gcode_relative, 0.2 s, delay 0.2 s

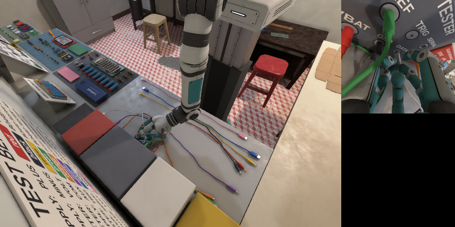R 591 45 41, 83 -40 -40, -43 -90 1, 17, tips 0 -18 147, 28 -9 147, 6 7 146, 12 -17 93, -6 -2 146. Base. Camera 717 393 669, -40 -44 -80, -72 70 -3

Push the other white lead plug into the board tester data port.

G91 G1 X-0.7 Y0.6 Z-1.1 A6.3 B-0.3 C0.5 S14.5
